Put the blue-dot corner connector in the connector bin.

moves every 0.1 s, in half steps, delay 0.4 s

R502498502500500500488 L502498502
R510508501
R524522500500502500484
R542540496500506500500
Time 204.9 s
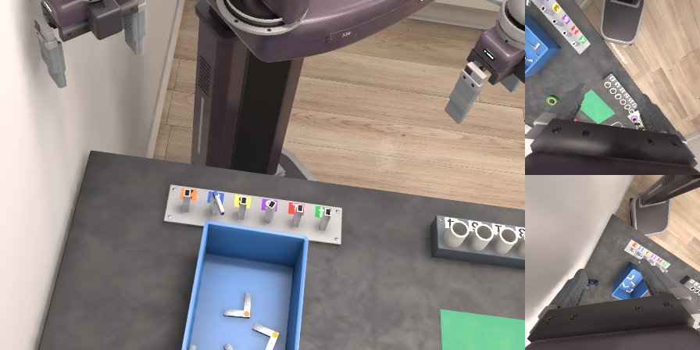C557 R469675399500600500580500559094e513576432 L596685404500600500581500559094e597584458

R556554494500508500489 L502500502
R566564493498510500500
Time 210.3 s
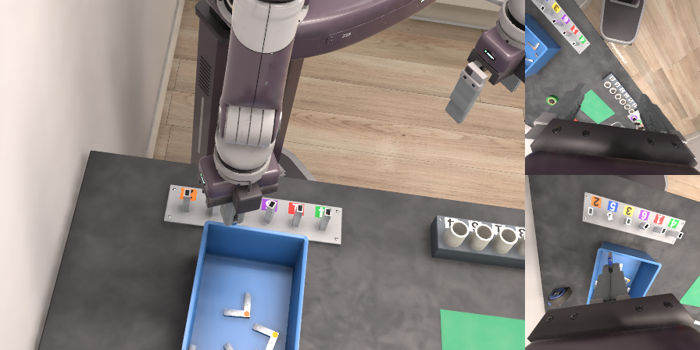C557 R516724369500600501594500534005e518599390 L597685403500600500581500559094e597584457

hold
R500500502
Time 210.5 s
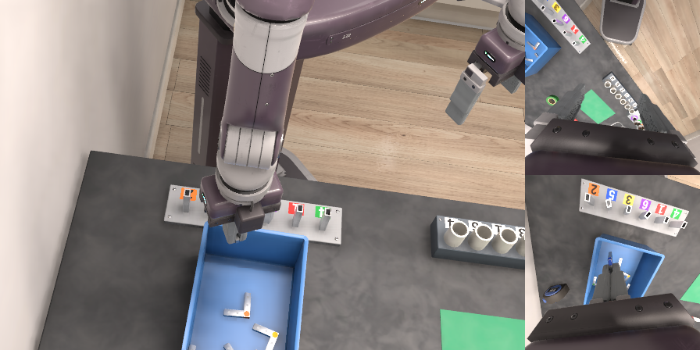C557 R516725367500600500594499534005e518601388 L597685403500600500581500559094e597584457

R500516502
R498534504
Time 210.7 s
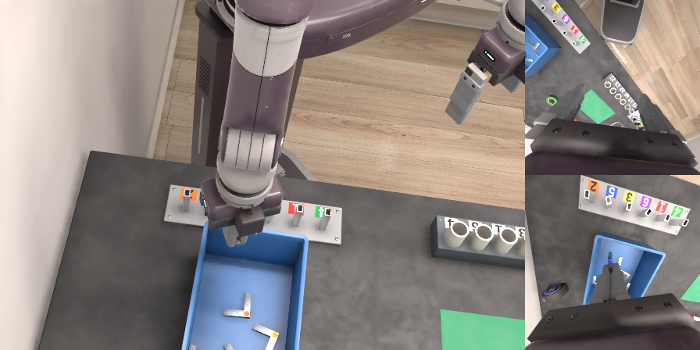C557 R516725367500600500594500534005e518601388 L597685404500600500581500559094e597584458

R498550504
R498562504
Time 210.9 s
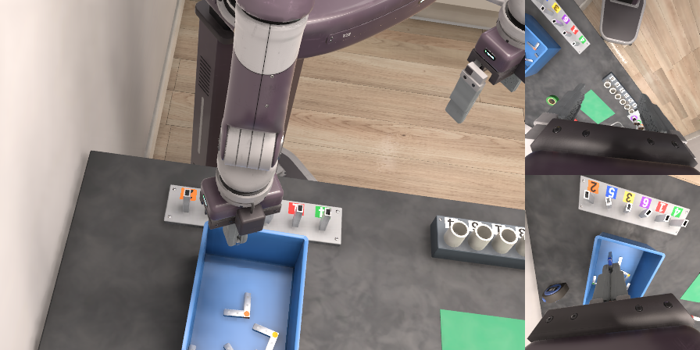C557 R516725367500600500594500534005e518601387 L597685404500600500581500559094e597584457

R498568504
R500566504
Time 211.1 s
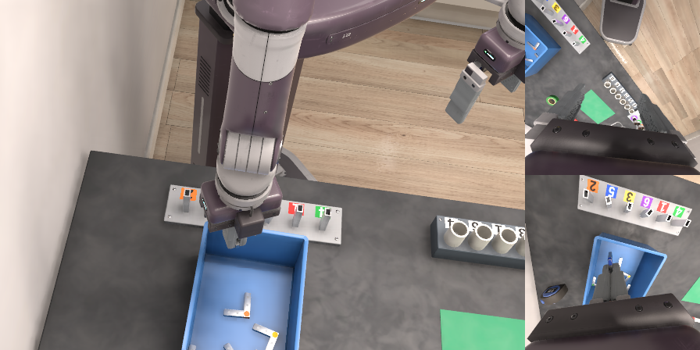C557 R516729367501600500594499534005e518604385 L597685404500600500581500559094e597584457

R500556504e498554466 Le498500500
R500544504498498500500e498542466
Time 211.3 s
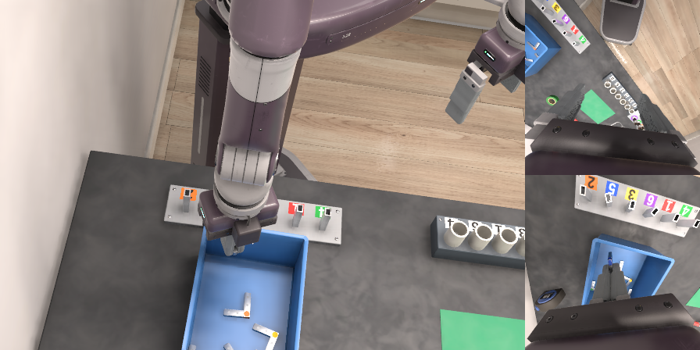C557 R516738367501600501594499533005e517611380 L597685403500600500581500559094e597584457

R500530502e498530478
R500516504e499518490
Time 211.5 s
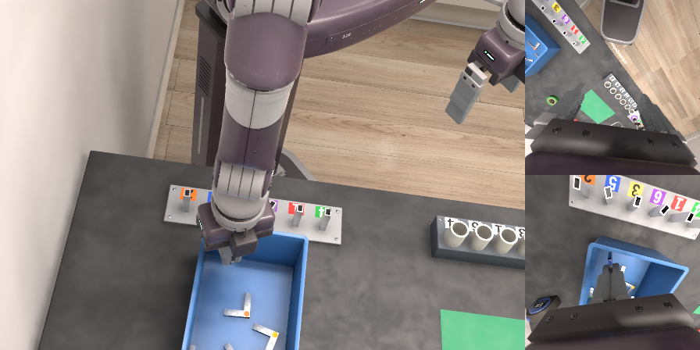C557 R516744367500600501594500533005e517618377 L597685403500600500581500559094e597584458

R500506504e502508496
Re502502500
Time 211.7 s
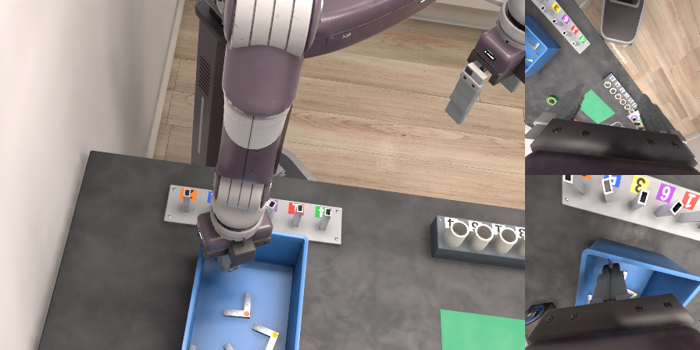C557 R516750367500600500594500534005e517623373 L597685404500600500581500559094e597584457

hold
hold
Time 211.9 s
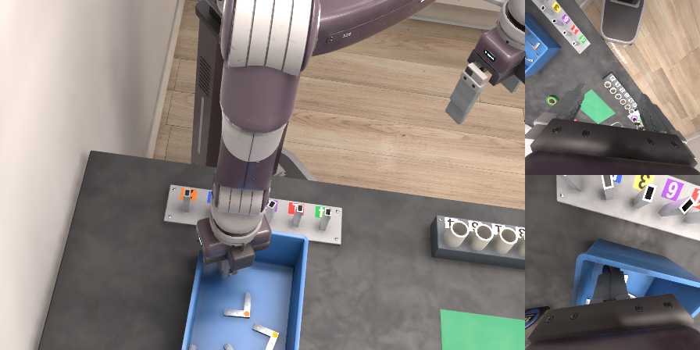C557 R516752367500600500594500534005e517625372 L597686403500600500581500559094e597583457

R500498502500500500521
hold
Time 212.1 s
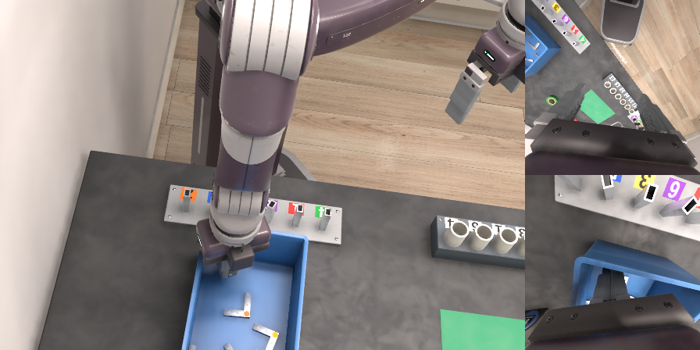C557 R516752367500600500594500534005e517625372 L597685404500600500581500559094e597584457

hold
hold
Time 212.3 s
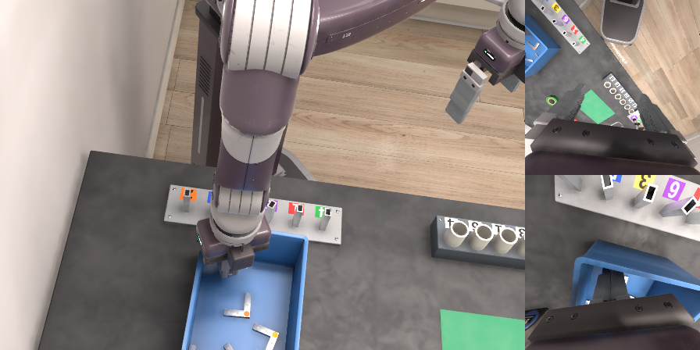C557 R516752367500600500594500534005e517625372 L597685404500600500581500559094e597584457

R500494502
R500482502
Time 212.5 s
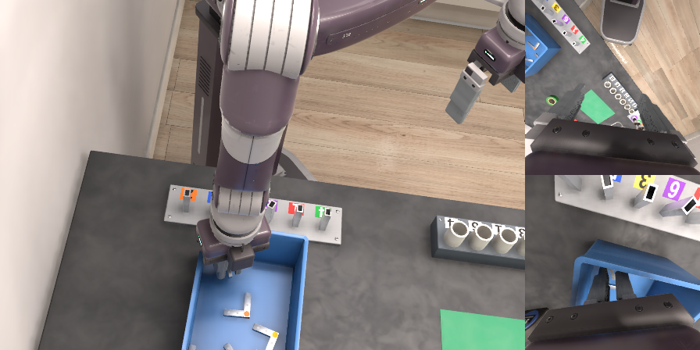C557 R516752367500600500594500534026e517625372 L597685404500600500581500559094e597584457

R500466502
R500446502e501450512 Le500502500
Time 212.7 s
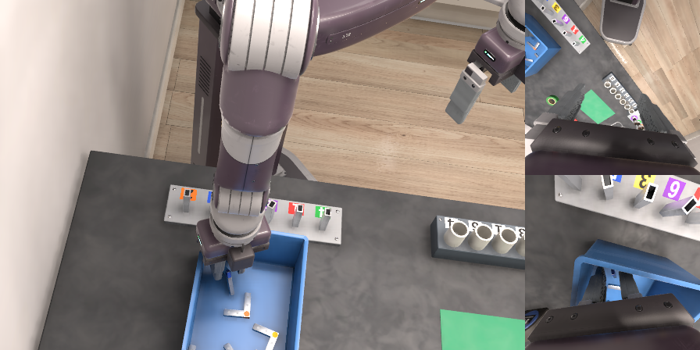C557 R516752367500600500594500534026e517625372 L597685404500600500581500559094e597584457

R500430502
R502418504
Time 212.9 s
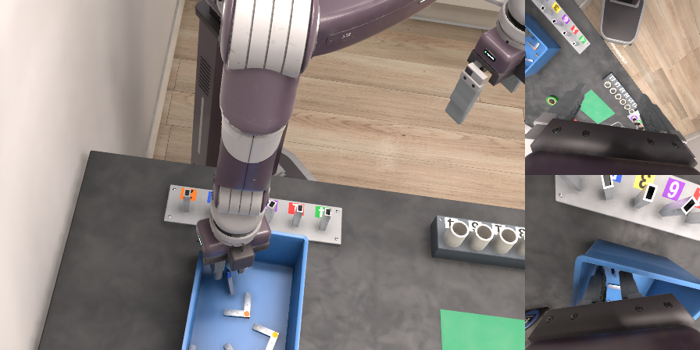C557 R516751367500600500594500534026e517624373 L597685403500600500581500559094e597584457

R502412504500500500540
R500416502500500500540
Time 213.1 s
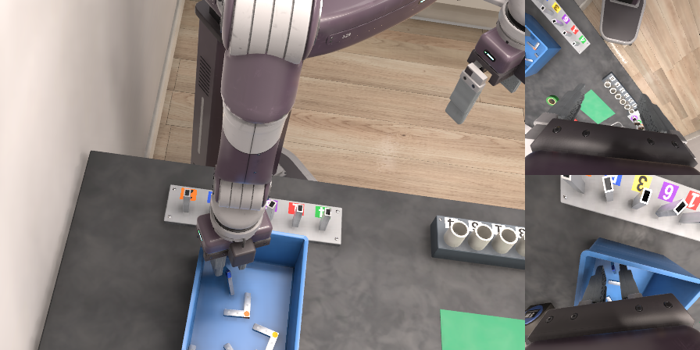C557 R516745367500600500594500534026e517618374 L597685403500600500581500559094e597584457

R500424502502500500540
R500442502502502500536
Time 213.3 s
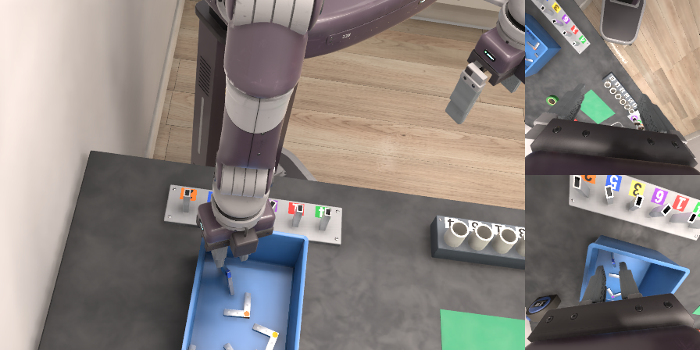C557 R516736367500600499594500534026e517610379 L597685403500600500581500559094e597584458

R500458502
R500476502
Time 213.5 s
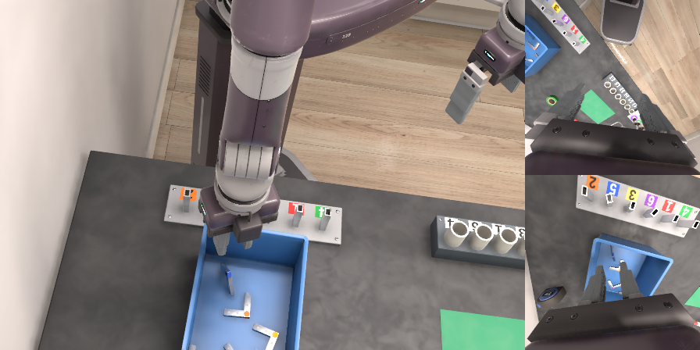C557 R516724367500600499594501534066e518602385 L597685404500600500581500559094e597584458

hold
hold
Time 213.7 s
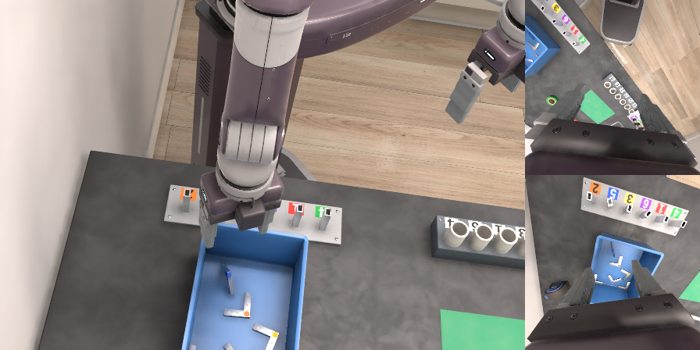C557 R516720367500600499594500534094e518597390 L597685404500600500581500559094e597584457

hold
hold
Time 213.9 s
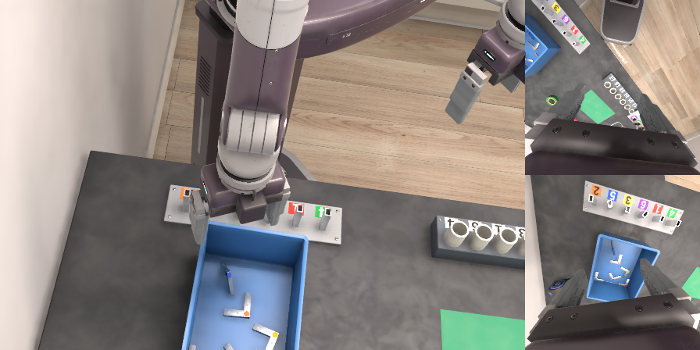C557 R516717367500600499594500534094e518595392 L597685404500600500581500559094e597584457

hold
hold
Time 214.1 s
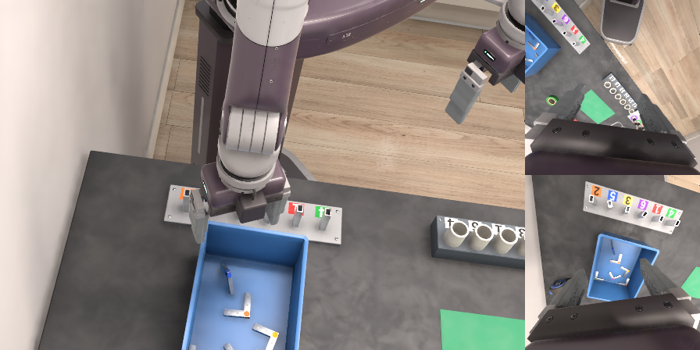C557 R516717367500600500594500534094e518595392 L597685404500600500581500559094e597584457

hold
hold
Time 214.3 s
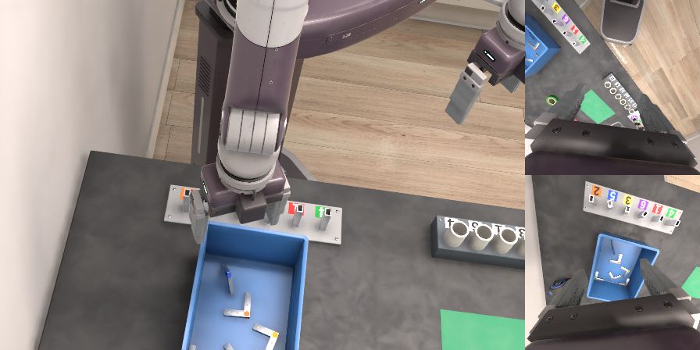C557 R516717367500600500594500534094e518595392 L597685403500600500581500559094e597584457

hold
hold
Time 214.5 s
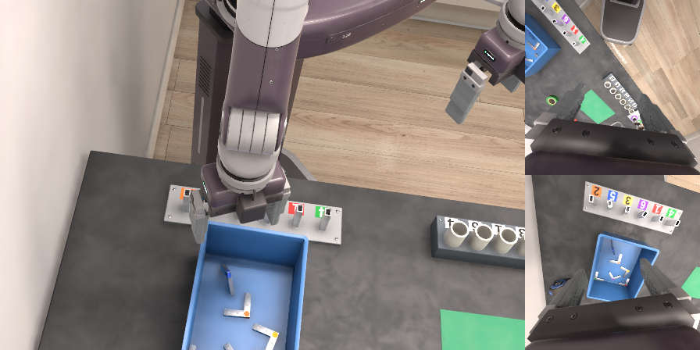C557 R516717367500600500594500534094e518595392 L597685404500600500581500559094e597584458

hold
hold
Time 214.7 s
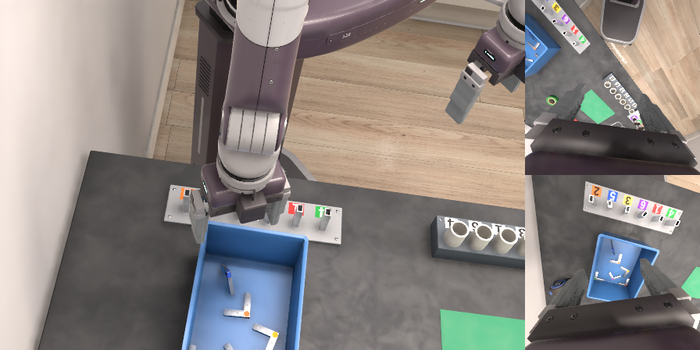C557 R516717367500600500594500534094e518595392 L597685404500600500581500559094e597584457

hold
hold
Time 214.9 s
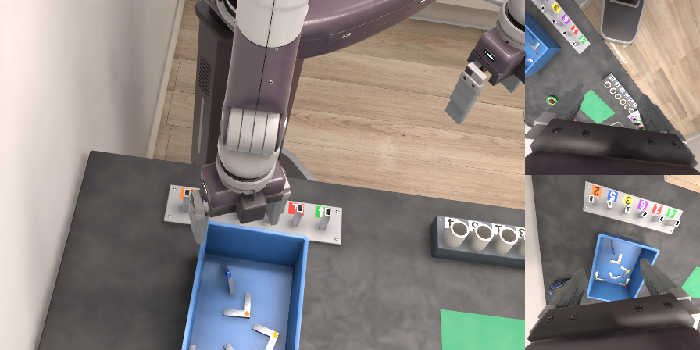C557 R516717367500600500594500534094e518595392 L597685403500600500581500559094e597584457

done
